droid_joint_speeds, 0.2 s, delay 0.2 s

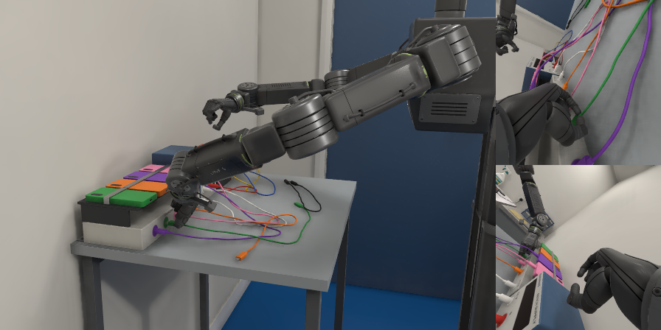R joints 64 35 -66 58 142 -49 -92, 666 -122 1029, 33 54 -77, 17 77 61, 7, tips 15 26 90, 15 53 92, 6 36 62, -9 34 55, -18 33 50. L joints 63 38 -87 58 124 -39 -105, 625 201 842, 41 -3 -91, -1 100 -3, 0, tips 15 -30 91, 16 -46 92, 5 -37 54, -8 -35 49, -18 -35 44. Torso joints 783. Base. Camera 177 1184 1255, 27 -93 -24, -96 -28 1

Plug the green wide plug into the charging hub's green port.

[0.00, 0.00, 0.00, 0.00, 0.00, 0.00, 0.00, 0.92, 0.000, 0.000, 0.000, 0.000, 0.000, 0.000, 0.000, 0.000, 0.000, 0.000, 0.000, 0.000, 0.000, 0.000, 0.000, 0.00, 0.00, 0.00, 0.00, 0.00, 0.00, 0.00, 1.00, 0.000, 0.000, 0.000, 0.000, 0.000, 0.000, 0.000, 0.000, 0.000, 0.000, 0.000, 0.005, 0.004, 0.000, 0.005, 0.000, 0.000, 0.000, 0.00]
